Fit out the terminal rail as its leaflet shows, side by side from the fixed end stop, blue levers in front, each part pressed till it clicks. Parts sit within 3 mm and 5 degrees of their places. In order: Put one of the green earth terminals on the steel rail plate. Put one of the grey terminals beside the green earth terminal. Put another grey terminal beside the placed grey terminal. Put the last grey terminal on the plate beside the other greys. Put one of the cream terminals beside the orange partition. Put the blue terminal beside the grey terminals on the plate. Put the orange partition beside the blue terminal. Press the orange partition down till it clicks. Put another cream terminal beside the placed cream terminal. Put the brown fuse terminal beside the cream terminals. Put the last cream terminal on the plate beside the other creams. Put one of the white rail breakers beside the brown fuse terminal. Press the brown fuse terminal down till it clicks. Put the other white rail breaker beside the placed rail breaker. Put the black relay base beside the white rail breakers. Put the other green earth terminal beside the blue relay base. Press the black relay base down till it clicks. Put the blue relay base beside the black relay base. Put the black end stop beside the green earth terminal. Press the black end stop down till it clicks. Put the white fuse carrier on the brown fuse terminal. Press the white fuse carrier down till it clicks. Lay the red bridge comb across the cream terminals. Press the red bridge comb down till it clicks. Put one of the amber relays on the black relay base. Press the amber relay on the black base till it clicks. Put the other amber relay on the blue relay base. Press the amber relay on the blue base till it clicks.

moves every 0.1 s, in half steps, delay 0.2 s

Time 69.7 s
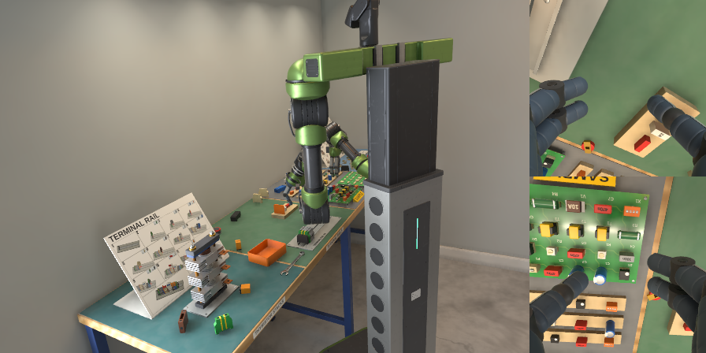C517 R578648727500600499465499406052t500465646i512534647m488534647e617634650 L523662676503599513400502504052t500535645i512466646m488466646e536637585

L431464643518470499500
L426458637518470499500
L420454630518472499500
L421454616517474500500
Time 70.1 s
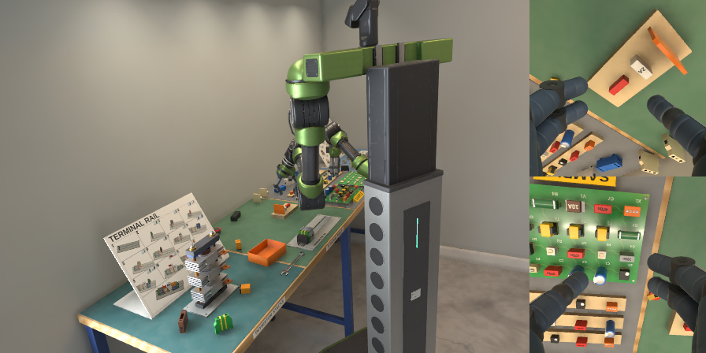C517 R578648727500600499465499406052t500465646i512534647m488534647e617634650 L511656705500597524401504484052t500535645i512466646m488466646e533630613

L425456601516476499500
L438464576513482500500
L455472554510486500500
L476484529
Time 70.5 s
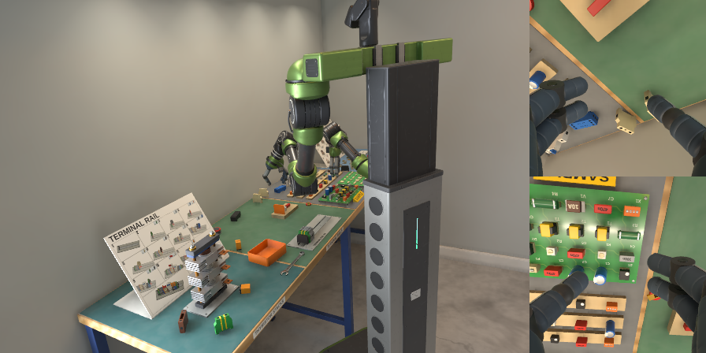C517 R578648727500600499465499406052t500465646i512534647m488534647e617634650 L499650721497595531404506472052t500535645i512466646m488466646e529624626

hold
hold
hold
hold
